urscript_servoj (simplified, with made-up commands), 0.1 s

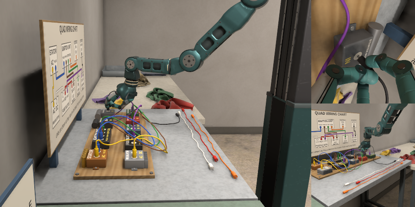R joints 25 35 55 0 -84 0, 629 -260 947, 66 -31 -68, 62 -30 73, 11, tips 0 15 131, 11 7 151, -11 6 151. Torso joints 811. Base. Camera 551 1150 1310, -10 -97 -24, -100 9 3
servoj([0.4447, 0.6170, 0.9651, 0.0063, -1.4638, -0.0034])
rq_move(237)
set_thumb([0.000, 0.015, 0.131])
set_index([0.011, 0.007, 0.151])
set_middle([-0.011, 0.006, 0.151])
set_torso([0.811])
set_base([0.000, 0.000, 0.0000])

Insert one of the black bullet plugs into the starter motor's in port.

servoj([0.4441, 0.6247, 0.9368, 0.0065, -1.4535, -0.0032])
rq_move(255)
set_thumb([0.000, 0.014, 0.132])
set_index([0.005, 0.004, 0.146])
set_middle([-0.007, 0.004, 0.146])
set_base([0.000, 0.000, 0.0002])
